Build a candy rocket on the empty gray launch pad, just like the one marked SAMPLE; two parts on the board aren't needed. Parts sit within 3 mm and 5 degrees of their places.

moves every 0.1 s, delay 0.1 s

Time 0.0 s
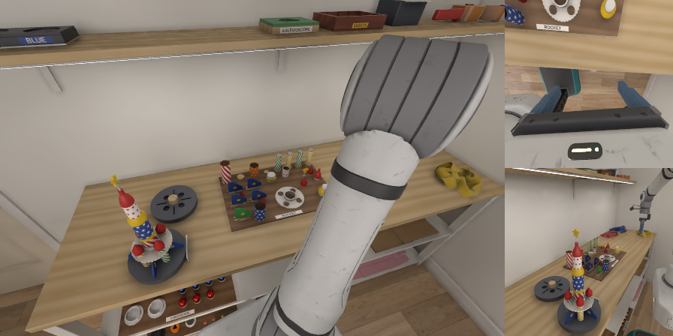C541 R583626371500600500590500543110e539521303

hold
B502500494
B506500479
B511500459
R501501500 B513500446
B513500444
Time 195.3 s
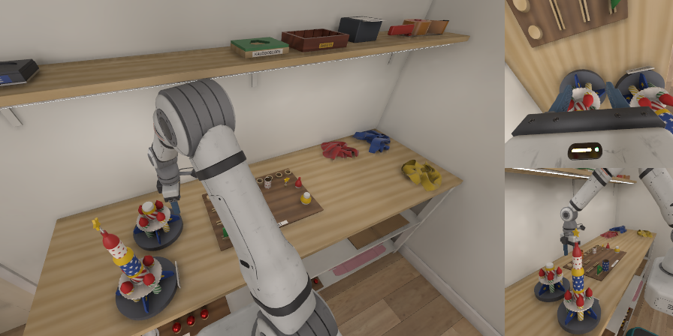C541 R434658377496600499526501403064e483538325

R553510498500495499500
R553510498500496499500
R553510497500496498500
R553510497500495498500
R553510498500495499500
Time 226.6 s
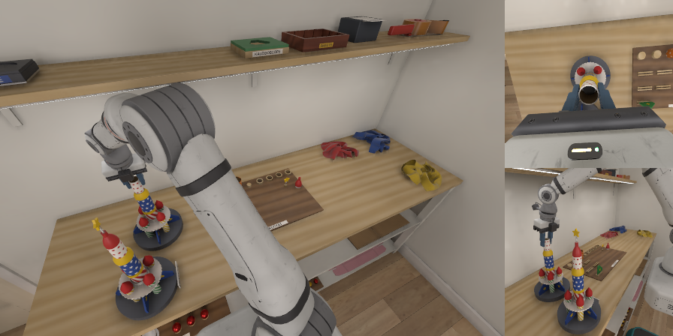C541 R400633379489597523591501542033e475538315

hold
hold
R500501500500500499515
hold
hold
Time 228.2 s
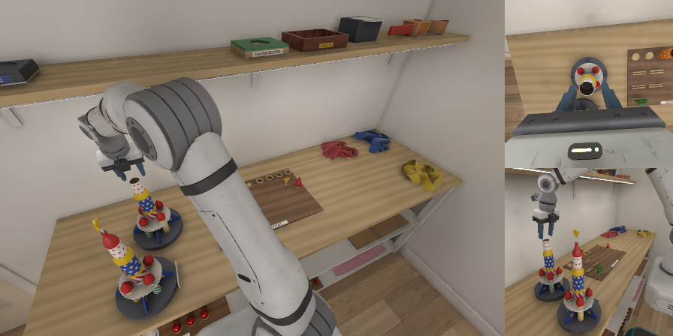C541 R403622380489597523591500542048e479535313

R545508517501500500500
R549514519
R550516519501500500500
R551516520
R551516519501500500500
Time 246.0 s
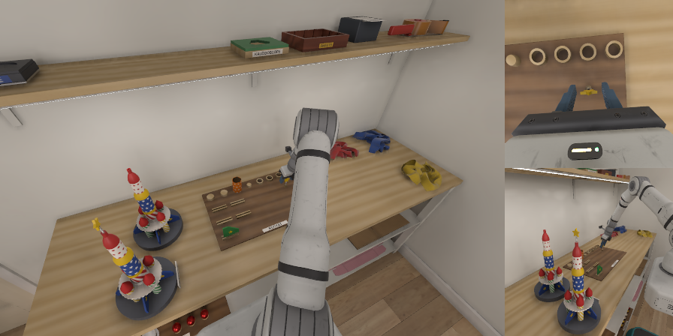C541 R542690446486594531591500541048e540567364

hold
hold
hold
hold
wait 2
R500491500500500500509
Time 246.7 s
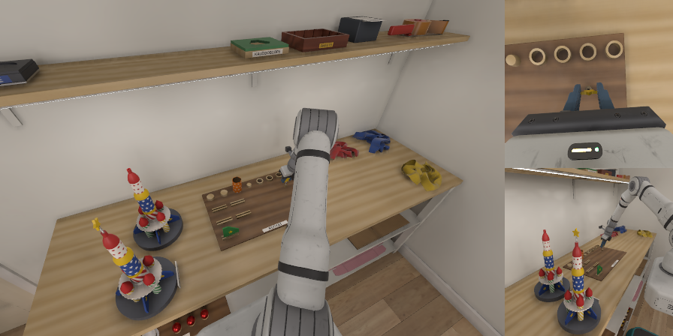C541 R542690446486594531591500541029e540567364

R499482499
R496473497
R491469495
R480467490
R468467484
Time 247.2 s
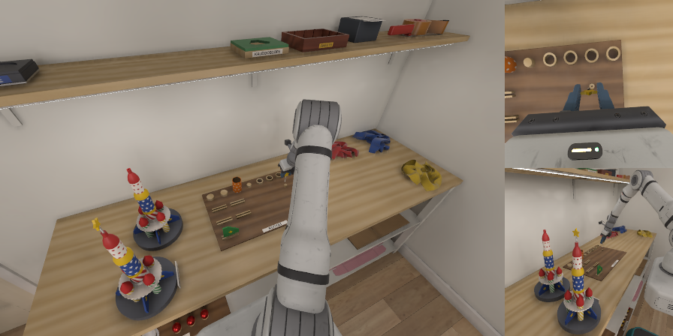C541 R539678444486594531591500541030e538560359

R460469479
R457472478
R457474478
R457473478
R457473478
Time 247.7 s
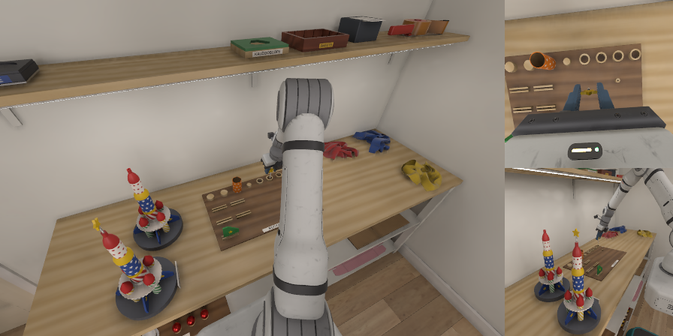C541 R518662432486594532591500541030e527545347

R457474478
R457474478
R457473478
R457473478
R456474478
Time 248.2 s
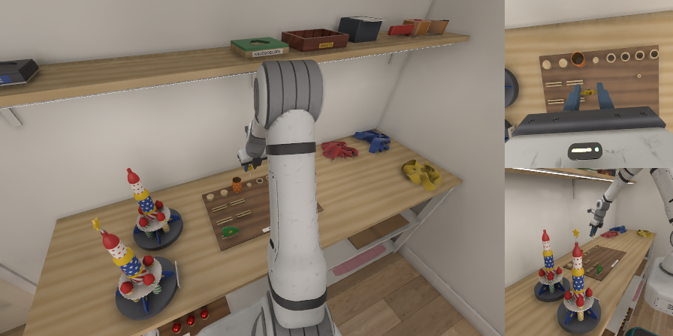C541 R495648420486594532591500541030e516534333

R456474479
R457473478500500499500
R457473478
R457473478
R457474478
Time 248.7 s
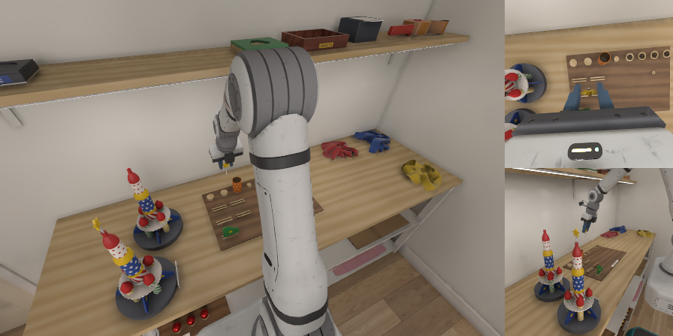C541 R472634408487594532591499541030e509527319

R457474478
R457474478
R457474478
R456473479
R457474478
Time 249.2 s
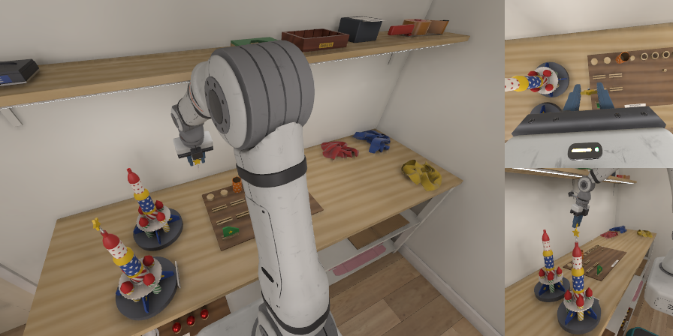C541 R449620395487594532591499541030e504524308

R457474478
R457473478
R456473478
R456474478
R458475479
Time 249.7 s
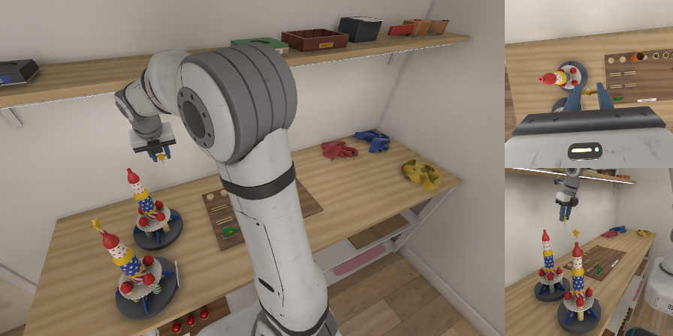C541 R426605383487594532591499541030e499523303

R460476480
R464481482
R471488485
R480501490
R487511494
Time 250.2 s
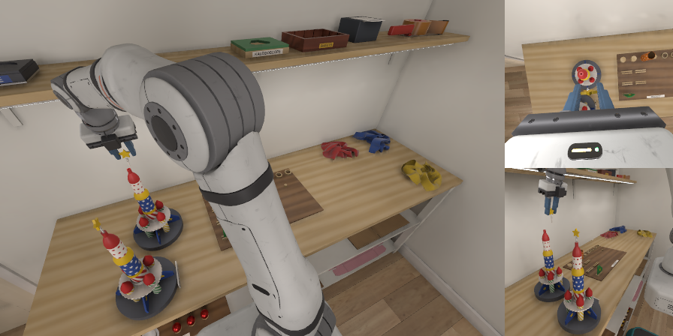C541 R408596373487594531591499541030e491525302

R494514497
R498511499
R500506500
hold
hold
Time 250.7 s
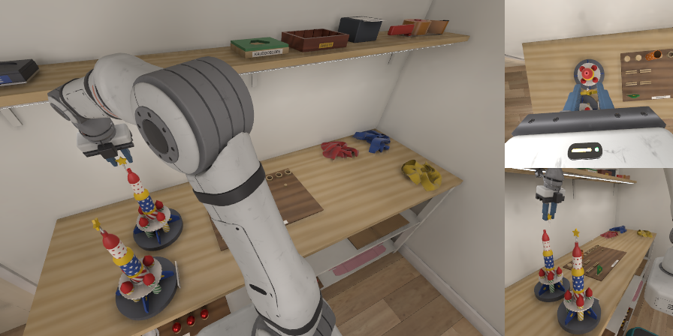C541 R405601372486594531591500541030e488526302

hold
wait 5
R497501507502497498500
R493501513503495496500
R490502516503495496500
R491503515503495496500
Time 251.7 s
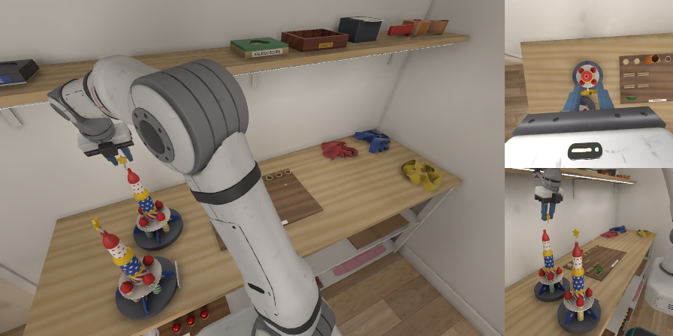C541 R404601374488594533589496545030e486528304

R495503510
R498503505
R499503503
R499503502
R499503502
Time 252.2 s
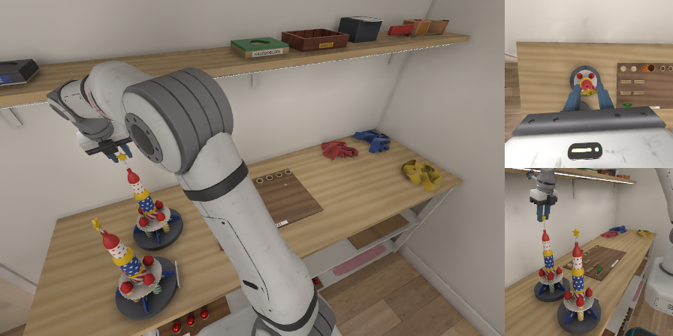C541 R401603379490593535587492548030e482530307

hold
hold
R500500500
R500501500
R500503500
R500505499
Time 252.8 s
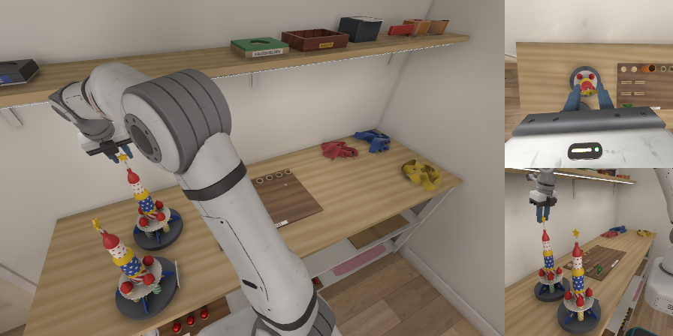C541 R401604380490593535587492548030e482531308

R500507499
R500508500
R501507500
R501504500
R500501500
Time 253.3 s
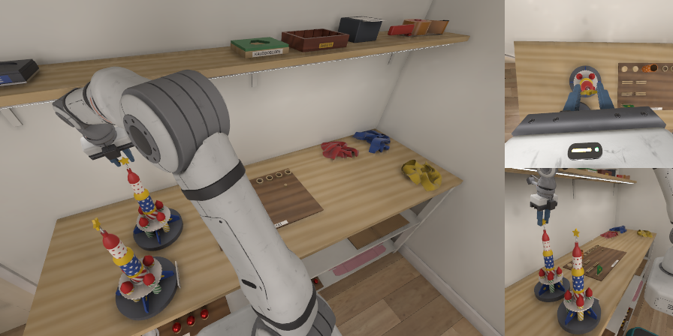C541 R401608379490593535587492548030e481531308

hold
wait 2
R500499500
R500498501
hold
R500500500
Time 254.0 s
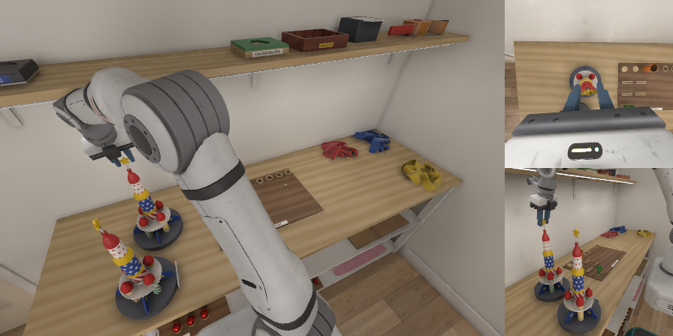C541 R401608380490593535587492548030e481531308

hold
hold
R500500500
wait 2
R500499500
R500498500
R500499500
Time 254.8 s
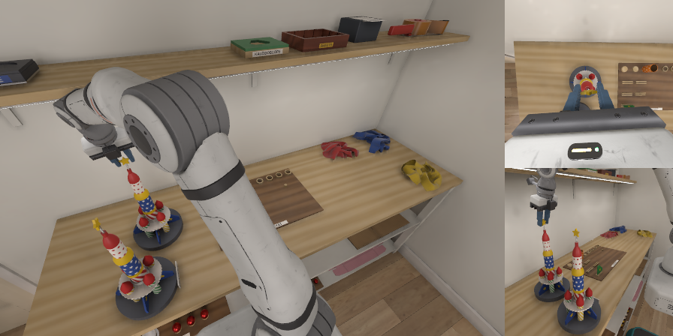C541 R400608380490593535587492548030e481531308

R500501500
hold
hold
hold
R500500500500500500516
hold
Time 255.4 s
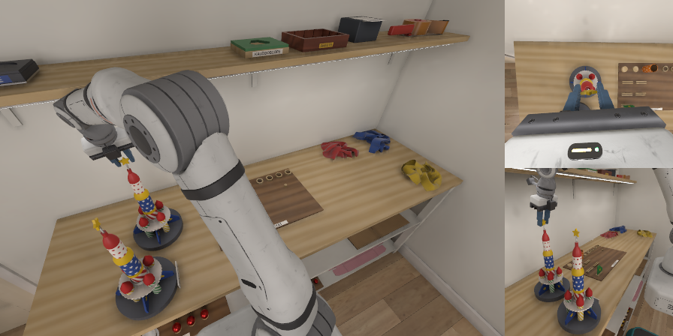C541 R400608380489593535587492548030e481531308

hold
hold
hold
hold
hold
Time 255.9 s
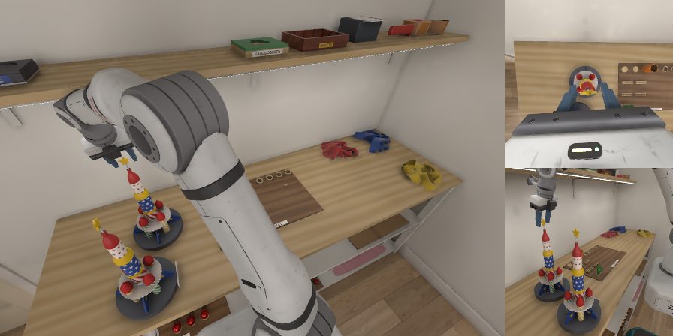C541 R400608380490593535587492548046e481531308

hold
hold
hold
hold
hold
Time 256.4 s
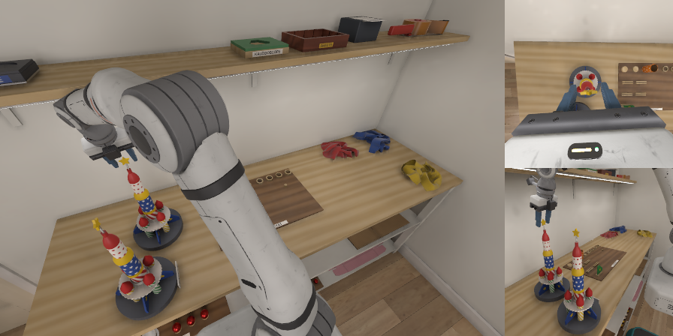C541 R400608380490593535587492548046e481531308

hold
hold
R500499499499500502500
R500499499497499504500
R500499500497499505500
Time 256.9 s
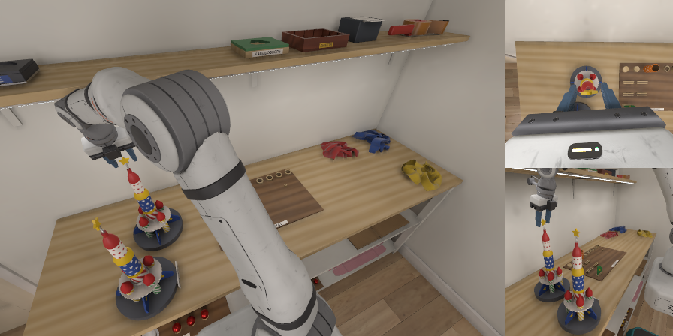C541 R400608380488593534587494549046e482531308

R500499500497500505500
R500500500497500504500
hold
R501500500499500501500
hold
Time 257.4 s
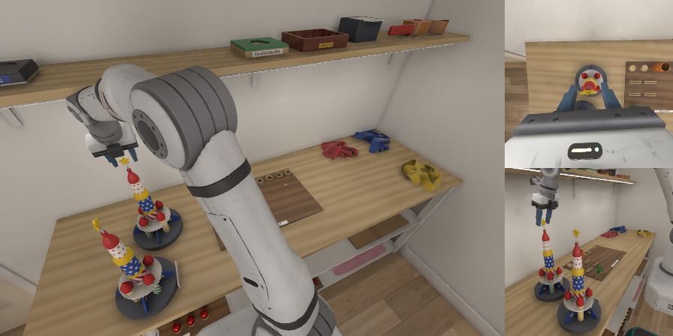C541 R400608380482594529587502549046e484530309

R500500499500500500481
hold
hold
hold
R500499500
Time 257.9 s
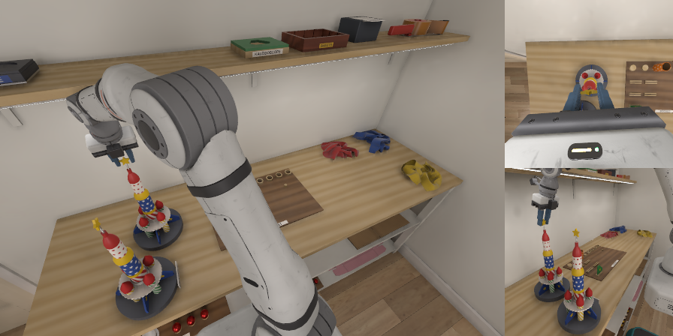C541 R400608380481594529587502549030e484530309

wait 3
R500500500500501500496
R500499500501502500509
R500499499502502500500
R501499499502502500500
R501499500501502500500
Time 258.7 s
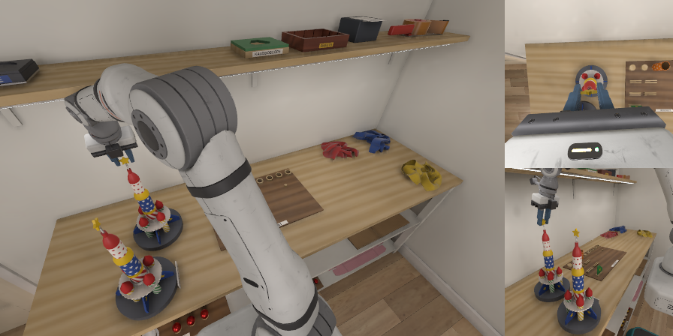C541 R400608379482593531588501547030e484530308

R500499500501502500500
R500499500501503500500
R500499499502503500500
R500499499502502500500
R500499500501502499500
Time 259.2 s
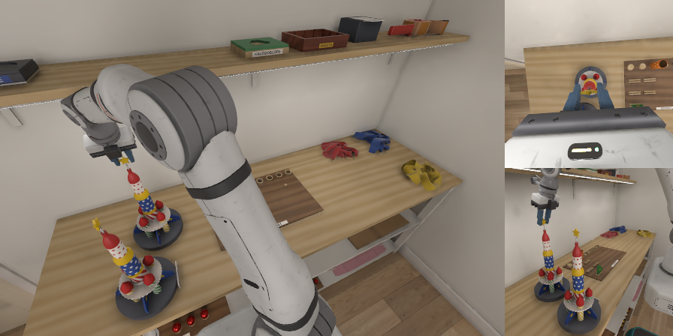C541 R400607379483593534590500543030e484530307

R500500500
R500502500
hold
hold
hold
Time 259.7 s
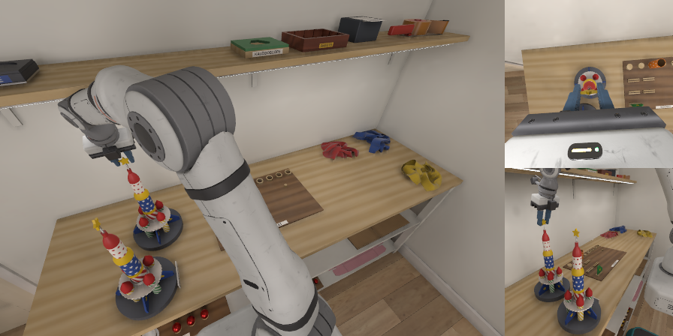C541 R400608379485592535591499542030e483530307

R500500500500500500516
hold
hold
hold
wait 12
R500500498502500500500
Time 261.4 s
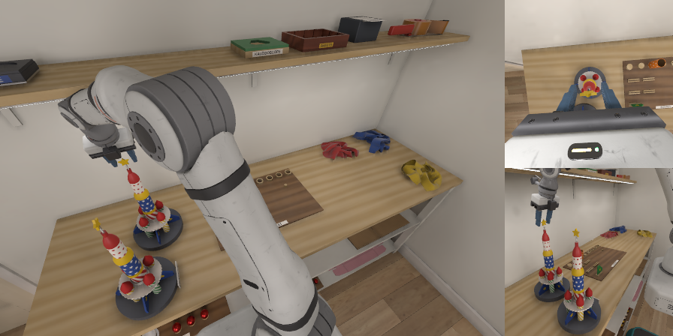C541 R400608379485592535591499542046e483530307

R500500497504500501500
R501500497505500500500
hold
R500500500502500500500
hold
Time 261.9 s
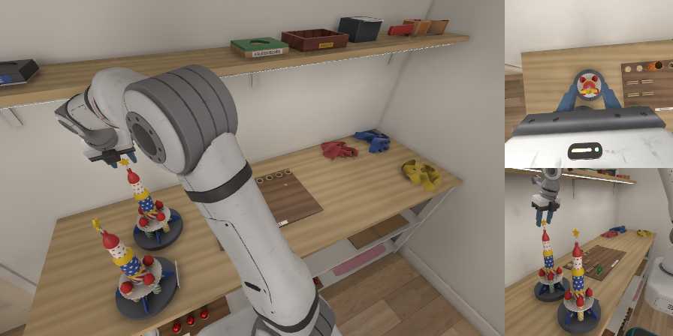C541 R401608378485590540591497542046e484529306

R500499499500500500480
hold
R500500500
hold
hold
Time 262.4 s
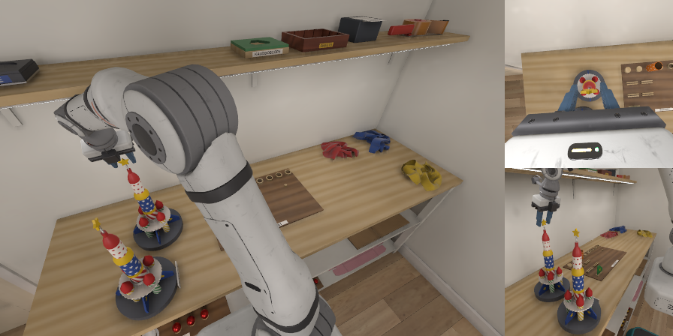C541 R401608378485590540591497542037e484529305

hold
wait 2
R500500500499500500509
R500499501498500500500
R500499501497500500500
R501499501497500500500
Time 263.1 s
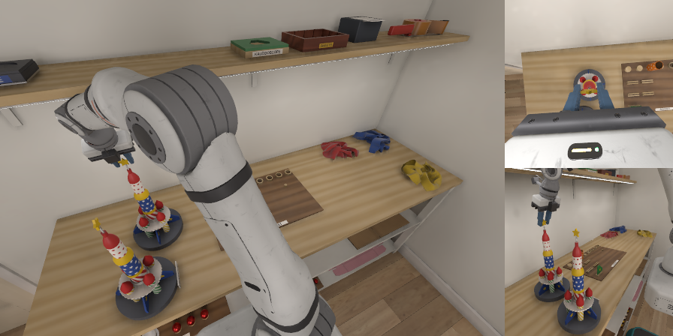C541 R400608379485591539591498542030e484529306

R501499501497500500500
R500499501497500500500
hold
R500500500498500500500
R500499500497500500500
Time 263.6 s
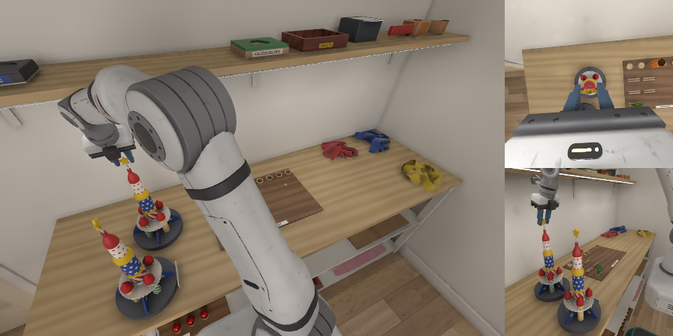C541 R401607379485593535591499542030e483530307

R500499501497499499500
R500501501
R500502500
hold
hold
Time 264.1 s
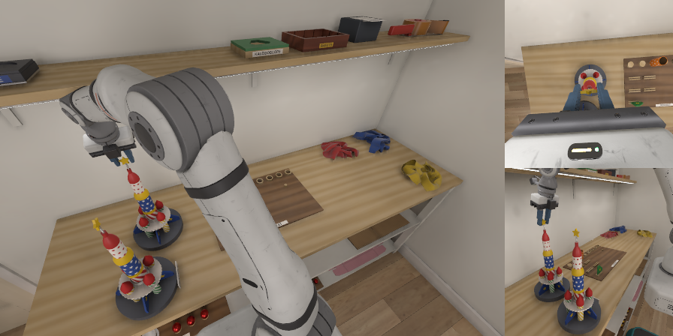C541 R400608379485594531591500542030e483531308

hold
R500500500500500500516
hold
hold
hold
hold
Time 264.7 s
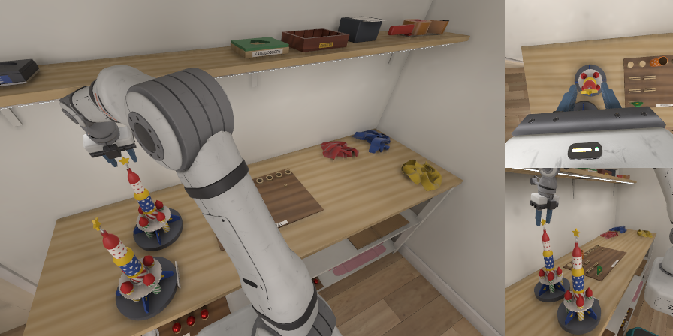C541 R400608379485594531591500542046e483531308

hold
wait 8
R504498491500500500504
R508496483
R512495478
R515495480
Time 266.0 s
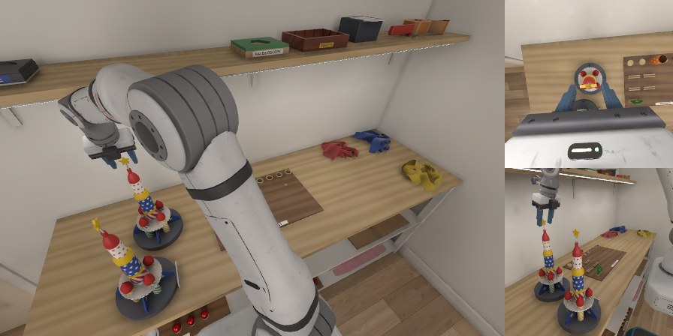C541 R402607376485594531591500542050e485529306

R521496490
R529496501
R538496509
R542495512
R539495511
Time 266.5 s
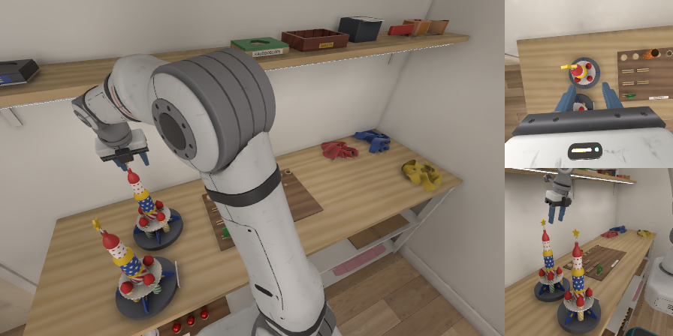C541 R415605373485594531591500543050e495524300

R531496508
R520498506
R512499504
R506500502
hold
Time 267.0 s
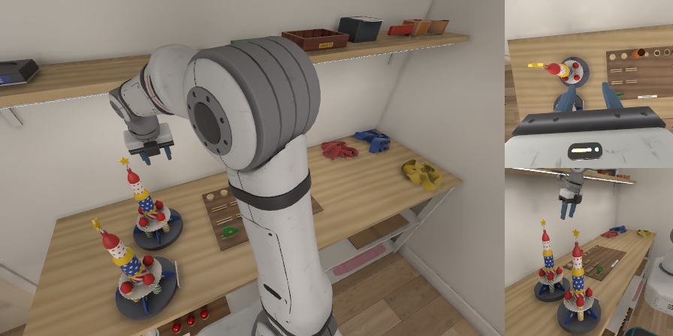C541 R430603377485594531590500543050e503521298

hold
hold
hold
hold
hold
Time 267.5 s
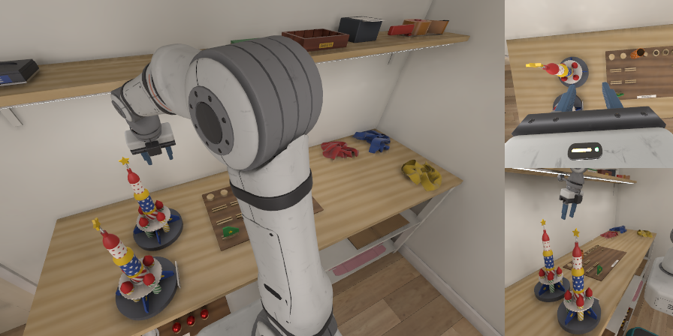C541 R430603378485594531591500542050e503521298

hold
hold
hold
hold
hold
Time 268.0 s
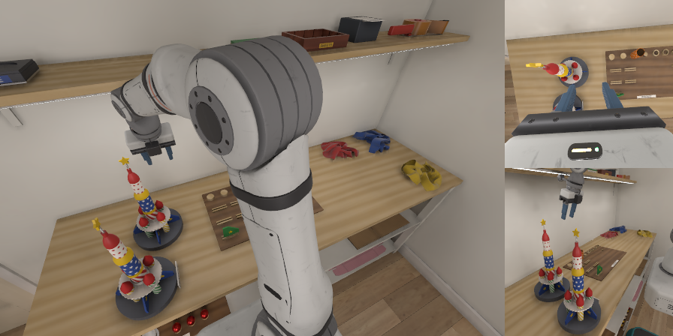C541 R430603378485594531591500542050e503521298

done
